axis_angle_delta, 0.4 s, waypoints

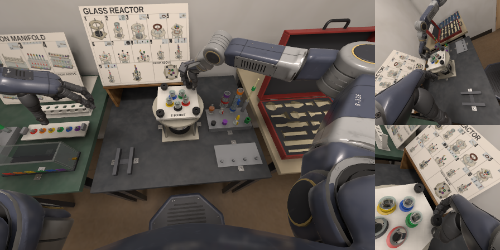R 583 -52 171, 0 0 -100, 86 51 0, 30, tips 9 23 124, 22 66 125, 4 70 126, -10 41 58, -22 41 52. L 369 296 294, 0 0 -100, -44 90 0, 96, tips 15 11 123, 24 -105 124, 6 -105 125, -10 -40 66, -22 -39 59. Base. Camera 103 -4 607, 53 -5 -84, -8 -100 0

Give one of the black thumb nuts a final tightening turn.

right position: 0.1 -0.2 0.0; rotation: -0.79 0.36 -0.49 0.3; gripper: 4.0; thumb: 0.5 -0.4 0.0; index: 0.1 0.9 0.0; middle: 0.2 0.4 -0.1; ring: 0.0 0.0 0.7; little: 0.1 -0.2 0.5
left position: 0.0 0.0 0.0; thumb: 0.0 0.0 0.0; index: 0.0 0.0 0.1; middle: 0.0 0.0 0.0; ring: 0.0 0.0 -0.1; little: 0.0 0.0 0.0
base: 0.0 0.0 0.0
